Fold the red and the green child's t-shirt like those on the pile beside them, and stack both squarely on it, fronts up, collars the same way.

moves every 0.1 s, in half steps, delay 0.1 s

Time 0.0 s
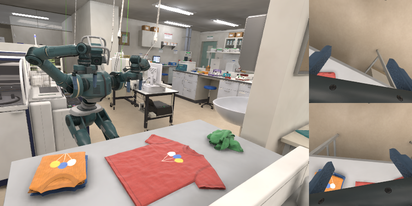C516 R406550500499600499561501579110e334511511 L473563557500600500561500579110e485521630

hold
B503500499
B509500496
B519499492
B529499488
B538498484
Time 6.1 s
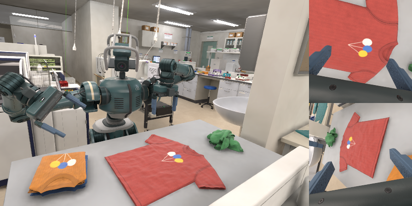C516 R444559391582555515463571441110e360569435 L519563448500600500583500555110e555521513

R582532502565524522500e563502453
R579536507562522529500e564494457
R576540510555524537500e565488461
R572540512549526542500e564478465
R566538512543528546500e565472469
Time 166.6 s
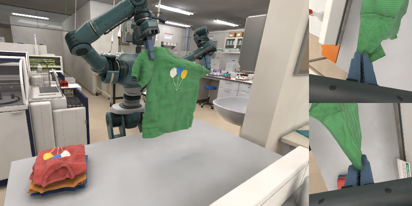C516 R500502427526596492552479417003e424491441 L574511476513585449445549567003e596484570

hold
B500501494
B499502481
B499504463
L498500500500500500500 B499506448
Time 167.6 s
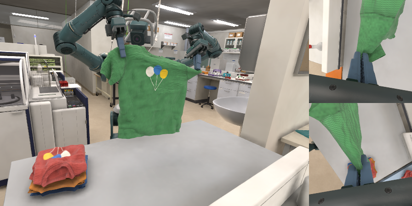C516 R464502429522596485524479405003e398491464 L549511452497585447468549581003e600484537

B499504465
B499502483
hold
hold
hold
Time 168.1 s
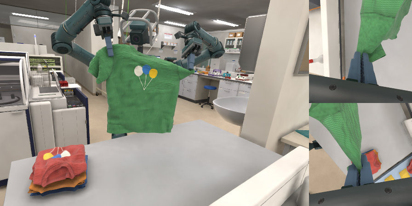C516 R459502430521596484520479404003e393491470 L545512450495585448471549582003e599484530

hold
L500500500
hold
hold
R500500500
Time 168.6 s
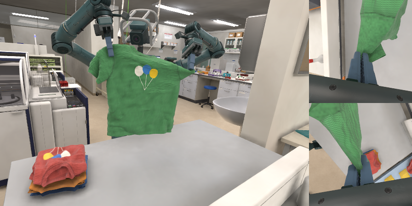C516 R459502430521596484520479404003e393491470 L545512450495585448471549582003e599484530

hold
hold
hold
hold
hold
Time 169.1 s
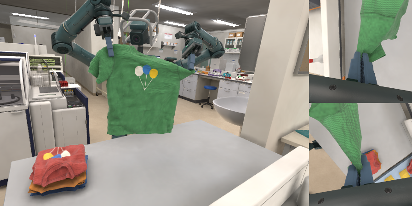C516 R459502430521596484520479404003e393491470 L545512450495585448471549582003e599484530

hold
hold
hold
hold
hold
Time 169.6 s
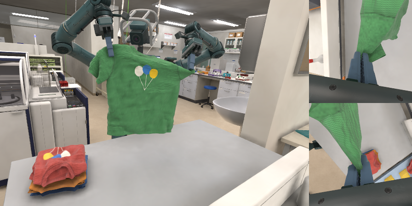C516 R459502430521596484520479404003e393491470 L545512450495585448471549582003e599484530

hold
hold
hold
hold
hold
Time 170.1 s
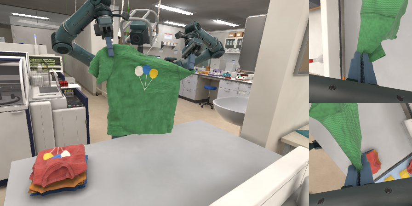C516 R459502430521596484520479404003e393491470 L545512450495585448471549582003e599484530

hold
hold
hold
R503502493 L503500493
R507502486498500500500e503492503 L507502486
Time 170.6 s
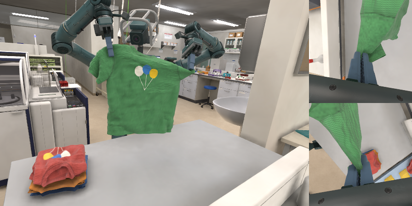C516 R460502429521596484520479404003e394491469 L546511449495585448471549582003e599484530

R512506479496502499500e505486505 L513506477498500498500
R515506474494502499500e510490500 L518508469
R517508465494502499500e519496492 L520510461498502498500
R522510460494502499500 L523510456496502499500
R521512458494502499500 L524512453496502499500
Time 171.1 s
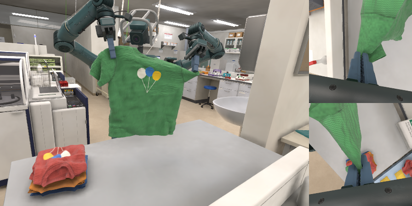C516 R464504422521595479519475405003e397489469 L550514440495584446472551581003e599486527

R522510460492504500500 L524510453496502499500
R522510460492504500500 L522510454
R524510460493502497500 L522510454495500497500
R521510458493502497500 L525510455
R521508458492502500500 L525510455495502497500
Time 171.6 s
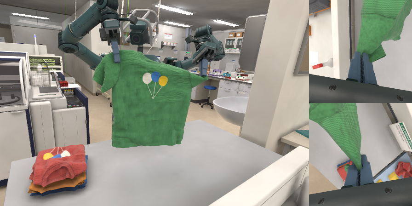C516 R470507411521594473516469406003e404490465 L556517428495582443474554580003e597489521

R522508460492502500500 L525510455
R524510460492504500500 L524510453496502499500
R522510460491504498500 L522510454
R522510460491502498500 L522510454495500497500e487504480
R521510458494502499500 L522510454495500497500e485502479
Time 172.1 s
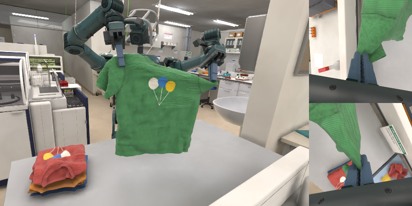C516 R476510399521591465514462409003e412491463 L563520414496580440476557578003e595491515

R521510458494502499500 L525510455495502497500
R524508460491502498500 L525512455
R522508460491504498500 L524510453496500499500
R522508460492504500500 L522510454496500499500
R521510458492502500500 L525510455495502497500
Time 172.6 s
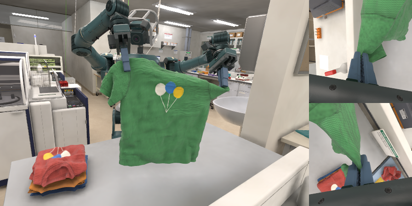C516 R481512389521589459511456411003e422492461 L569522403496578438477560577003e591494508

R522510460492502500500 L523510456
R520510461494504499500 L523510456496500499500
R520508463494502499500 L521508458496500499500
R517506467494502499500 L519508465
R513504477494502499500 L513506475498500498500
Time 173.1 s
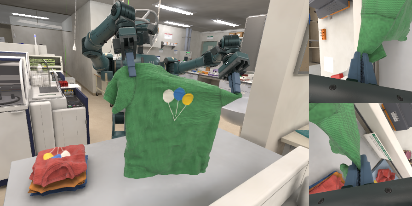C516 R487515379520586454509451413003e434494461 L575525391496576436479562575003e584498501

R509502484 L508502482
R504500491498500498500 L506502490
hold
hold
hold
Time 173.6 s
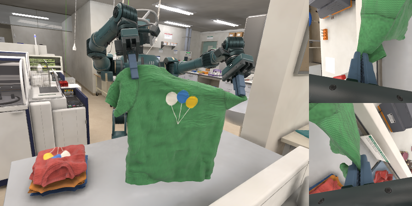C516 R488515377520586452509450414003e436494461 L576526389496576435479563575003e582499499

hold
hold
hold
hold
hold
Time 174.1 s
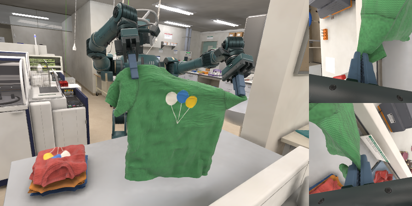C516 R488515377520586452509450414003e436494461 L576526390496576435479563575003e582499499

hold
hold
hold
hold
hold
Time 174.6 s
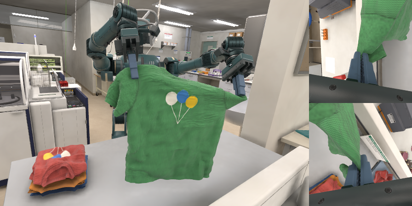C516 R488515377520586452509450414003e436494461 L576526390496576435479563575003e582499499

hold
hold
hold
hold
hold
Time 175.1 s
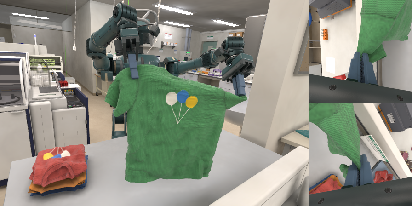C516 R488515377520586452509450414003e436494461 L576526390496576435479563575003e582499499

hold
hold
R500500502
R499504506 L499502504
R497508513 L498508511
